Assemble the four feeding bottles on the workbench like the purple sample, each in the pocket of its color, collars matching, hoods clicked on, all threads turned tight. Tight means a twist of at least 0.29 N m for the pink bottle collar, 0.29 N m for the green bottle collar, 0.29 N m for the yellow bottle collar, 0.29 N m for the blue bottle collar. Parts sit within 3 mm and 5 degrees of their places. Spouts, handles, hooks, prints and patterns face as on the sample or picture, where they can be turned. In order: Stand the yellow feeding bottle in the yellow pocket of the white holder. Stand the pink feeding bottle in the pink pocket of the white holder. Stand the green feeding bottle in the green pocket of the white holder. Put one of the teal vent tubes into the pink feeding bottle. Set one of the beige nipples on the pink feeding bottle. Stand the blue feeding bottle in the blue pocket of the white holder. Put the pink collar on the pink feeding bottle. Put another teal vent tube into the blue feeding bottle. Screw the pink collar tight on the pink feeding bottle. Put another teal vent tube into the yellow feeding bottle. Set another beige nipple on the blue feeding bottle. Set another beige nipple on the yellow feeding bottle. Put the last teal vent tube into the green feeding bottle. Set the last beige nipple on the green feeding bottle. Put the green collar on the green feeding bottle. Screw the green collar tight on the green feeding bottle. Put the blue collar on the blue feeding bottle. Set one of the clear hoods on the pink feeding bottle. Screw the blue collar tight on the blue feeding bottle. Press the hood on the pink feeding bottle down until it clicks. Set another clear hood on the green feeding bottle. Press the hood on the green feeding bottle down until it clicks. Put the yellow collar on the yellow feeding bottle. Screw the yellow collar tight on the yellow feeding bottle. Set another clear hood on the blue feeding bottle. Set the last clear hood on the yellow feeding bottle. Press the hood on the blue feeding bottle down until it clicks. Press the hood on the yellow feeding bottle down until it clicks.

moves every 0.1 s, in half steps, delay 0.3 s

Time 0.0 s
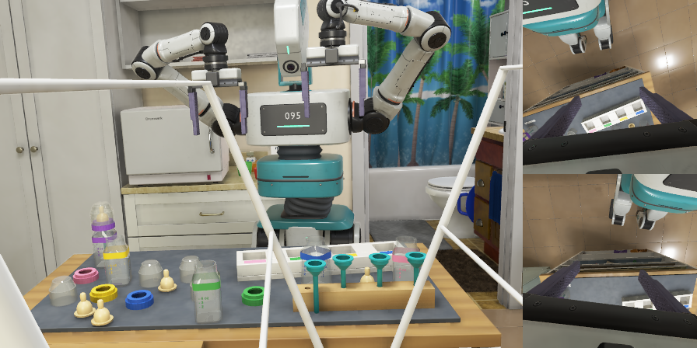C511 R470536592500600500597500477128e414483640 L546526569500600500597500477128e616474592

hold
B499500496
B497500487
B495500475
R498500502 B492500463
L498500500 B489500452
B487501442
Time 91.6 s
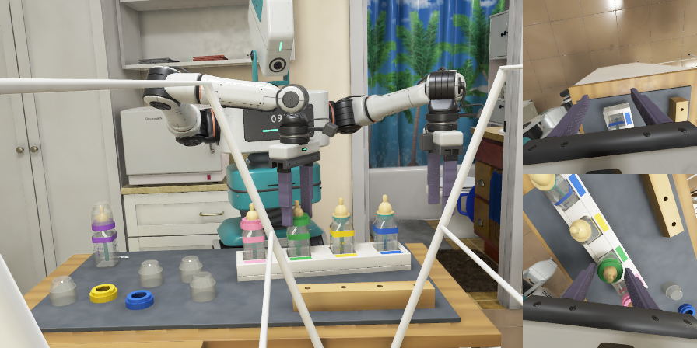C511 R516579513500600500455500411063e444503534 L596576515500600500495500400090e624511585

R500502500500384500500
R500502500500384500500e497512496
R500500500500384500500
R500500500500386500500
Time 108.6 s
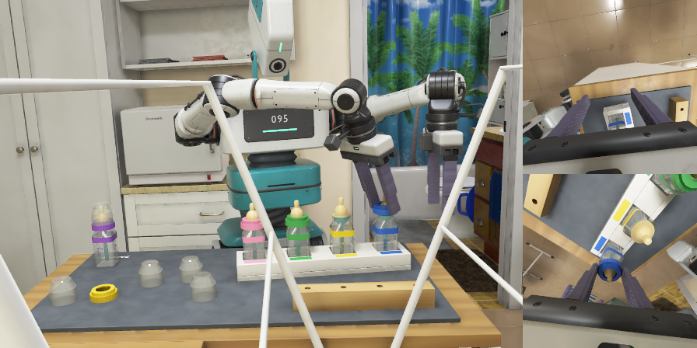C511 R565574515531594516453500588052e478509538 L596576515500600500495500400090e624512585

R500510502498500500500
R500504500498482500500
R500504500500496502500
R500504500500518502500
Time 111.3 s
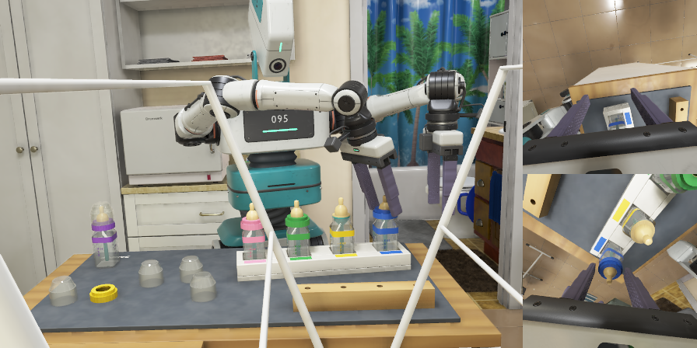C511 R565575515530594516455500589063e478509538 L596576515500600500495500400090e623512585

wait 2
R500486500
R500468500
R498446500
R490432499e500462514 L498498500
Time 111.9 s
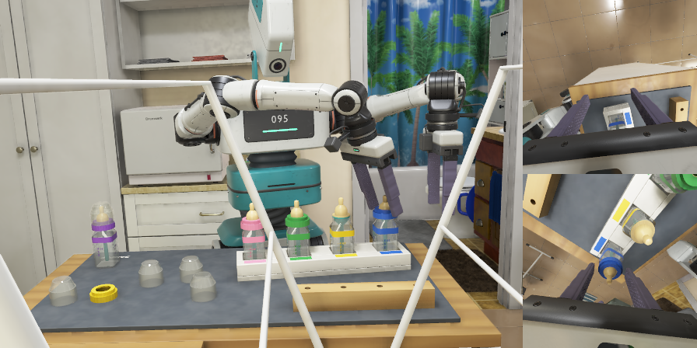C511 R565575515530594516455500589067e478509538 L596576515500600500495500400090e623512585

R467442496498502502500e474458505 L490494499
R443464493498504502504 L478488501500500500479
R414484491499504504500 L456476500
R394492490499506504500 L437464498
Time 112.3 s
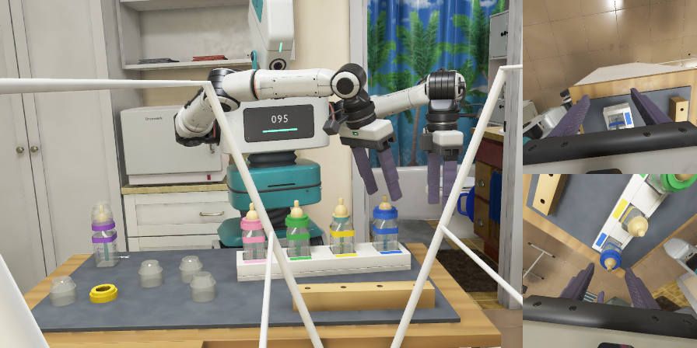C511 R564563515530594515455500589067e476501540 L596576515500600500495500400090e623511585

R384496489499506506500 L423454498
R384500489499506506500 L415452499e461468477
R384502491499506506500 L417460501
R384502489499506506500 L426474502
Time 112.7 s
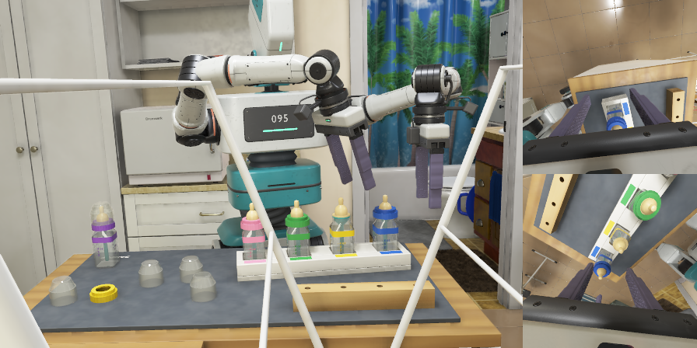C511 R544559513528595512459501591071e454495538 L585570515500600500495500400069e618508581

R386500489499506506500 L445488499
R386502489499506508500 L467500498
R386502489499506508500e419498527 L486504500
R386506491499508506500e421502531 L496502501
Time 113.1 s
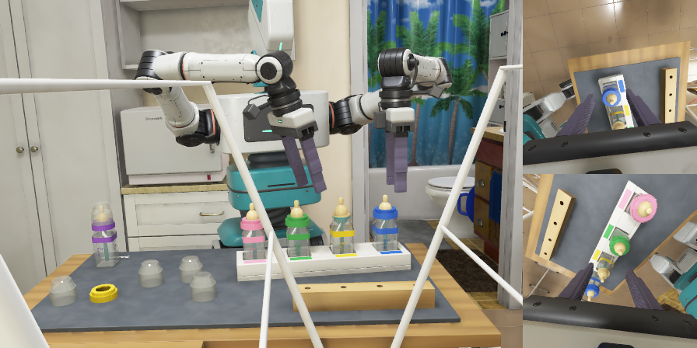C511 R518559510525596509463501593071e432493540 L568562515501600500495500400069e610503576

R388518491499506506500e423512530
R390532490499506506500e429520528
R394544490499506508500
R396550490499506506500 L500500500
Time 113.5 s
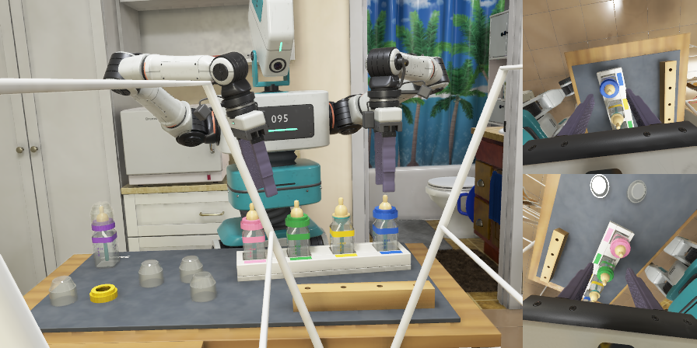C511 R496560508522597507468501595071e418493545 L565562515500600500495500400069e609503575

R396552492499506506500
R398554491499506506500e443550526
R398554489499506506500
R400554489499506506500
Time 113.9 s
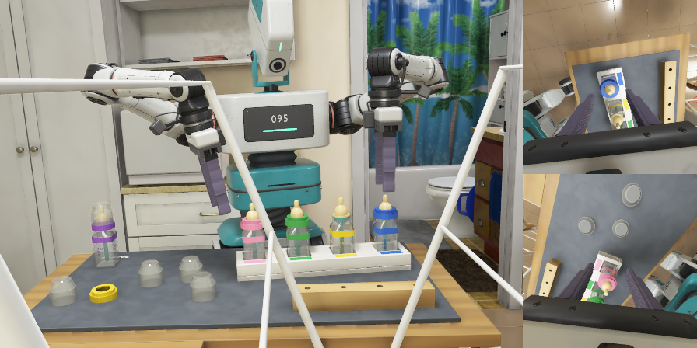C511 R472569506519598505472500596071e403499552 L565562515500600500495500400069e609503575

R404550492499504506500e459550528
R414546493499504506500
R437532494499504504500
R461518497
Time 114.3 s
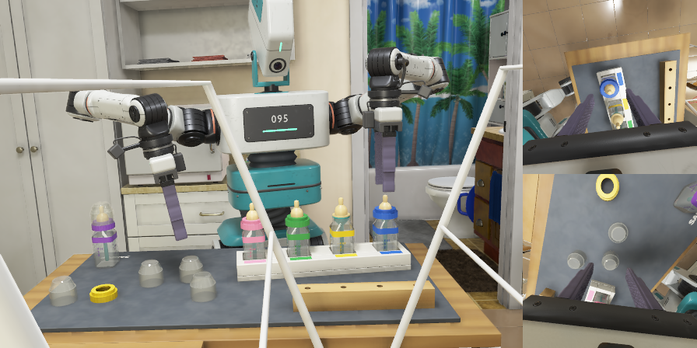C511 R450581504515599503477500597071e390510559 L565562515500600500495500400069e609503575

R482508498500502502500
hold
hold
R502500500
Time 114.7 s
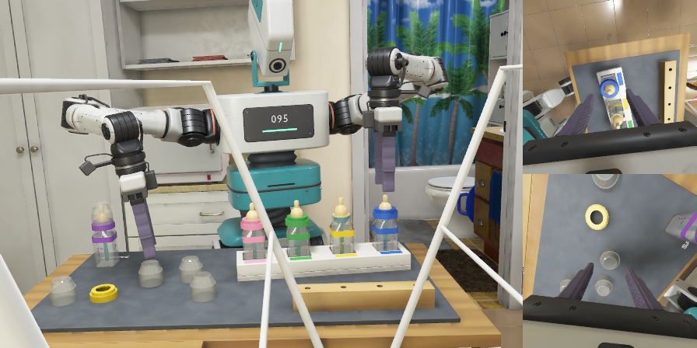C511 R435588503513599502479500598071e384517563 L565562515500600500495500400069e609503575

hold
hold
R502514498 L500510500
R502530498 L500522500
